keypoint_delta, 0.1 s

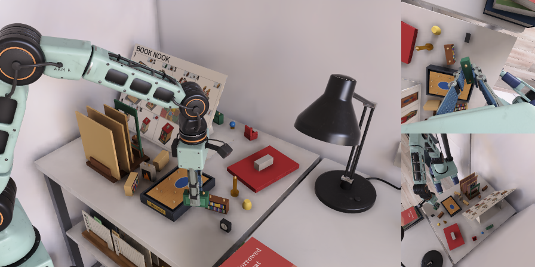R -31 722 773, 0 100 0, -18 0 -98, 21. Base. Camera 817, -2 57 82, 100 3 0

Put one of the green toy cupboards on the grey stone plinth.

R486485539489500481509500521
